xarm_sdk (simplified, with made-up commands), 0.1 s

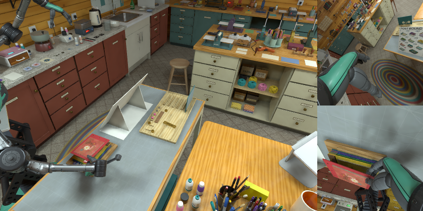R 343 -440 91, -9 99 -8, -7 -9 -99, 0, tips 15 39 124, 24 54 125, 6 54 125, -10 42 56, -22 42 51. L 503 226 585, 0 0 -100, -100 0 0, 96, tips 15 12 123, 21 -106 124, 4 -106 125, -13 -107 122, -28 -104 102. Base. Camera 248 -1204 977, 46 65 -61, 82 -57 1
right.set_servo_cartesian([342.8, -440.4, 90.7, -94.9, 4.6, 4.6])
right.set_gripper_position(0)
right.move_thumb(15.1, 39.0, 124.0)
right.move_index(24.3, 53.9, 125.3)
right.move_middle(5.8, 54.0, 124.9)
right.move_ring(-10.4, 42.5, 56.0)
right.move_little(-21.9, 41.5, 51.3)
left.set_servo_cartesian([503.5, 226.5, 584.6, 179.9, 0.2, -89.9])
left.set_gripper_position(850)
left.move_thumb(15.0, 12.0, 123.1)
left.move_index(21.1, -105.7, 124.2)
left.move_middle(4.0, -106.2, 125.3)
left.move_ring(-12.5, -106.9, 121.5)
left.move_little(-28.1, -104.4, 102.2)
base.move(0.0, 0.0, 0.0)

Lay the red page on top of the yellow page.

right.set_servo_cartesian([342.3, -440.9, 88.2, -94.4, 4.2, 4.7])
right.move_thumb(24.1, 87.2, 91.0)
right.move_index(16.6, 26.3, 109.3)
right.move_middle(4.5, 30.6, 109.8)
right.move_ring(-10.6, 42.7, 55.7)
right.move_little(-21.1, 40.6, 51.9)
left.set_servo_cartesian([504.0, 226.5, 584.4, 179.9, 0.2, -89.9])
base.move(0.1, 0.0, 0.0)
